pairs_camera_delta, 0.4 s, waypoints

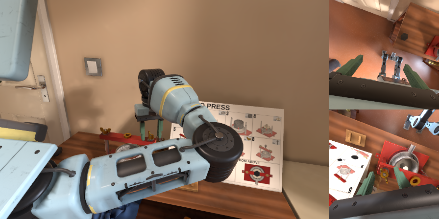R -50 96 631, -4 93 37, -94 9 -34, 52. L -619 -105 573, -3 93 36, 99 8 -10, 110. Base. Camera 484, 4 -93 -36

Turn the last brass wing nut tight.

R: position x=-20 y=+1 z=-38 rotation rx=+0.4 ry=-9.0 rz=-3.5 | L: position x=+0 y=+0 z=+0 | base forward=+0 left=+0 turn_left=+0.0
